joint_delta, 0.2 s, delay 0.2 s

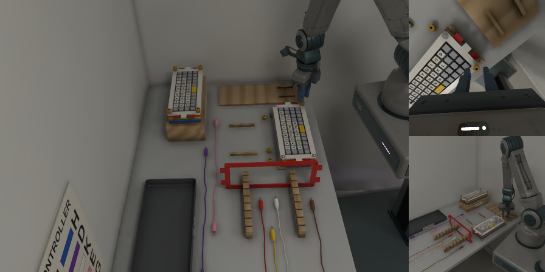R joints 5 28 -31 142 45 20 149, 321 -174 80, 0 -1 -100, -72 -70 1, 26. Torso joints 552. Base. Camera 739 930 980, -4 -73 -68, -99 12 -7

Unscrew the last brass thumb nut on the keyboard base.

R557527564501555462447500 B500500500
